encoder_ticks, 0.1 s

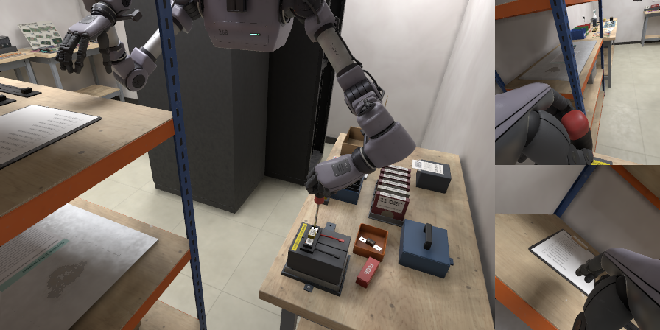R joints 38 23 123 -155 106 -170, 536 -223 543, 26 -1 -97, 96 5 26, 96, tips 15 -12 123, 26 105 124, 5 106 125, -16 106 122, -40 102 103. L joints 20 40 83 83 -102 -44, 440 394 273, -36 -22 -91, -52 85 0, 24, tips 16 -27 124, 22 -66 124, 5 -65 124, -12 -43 56, -28 -41 51. Torso joints 749. Base. Camera 1145 476 755, -79 -33 -52, -39 92 0
2484,2311,3446,281,3260,116,96,15,-12,123,26,105,124,5,106,125,-16,106,122,-40,102,103,2272,2503,2992,2997,889,1545,24,16,-27,124,22,-66,124,5,-65,124,-12,-43,56,-28,-41,51,749,0,0,2048

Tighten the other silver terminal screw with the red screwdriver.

2484,2312,3446,282,3260,116,96,15,-12,123,26,105,124,5,106,125,-16,106,122,-40,102,103,2271,2501,2989,2995,887,1539,9,19,-63,109,21,-48,118,5,-48,117,-12,-43,56,-28,-41,51,749,0,0,2048
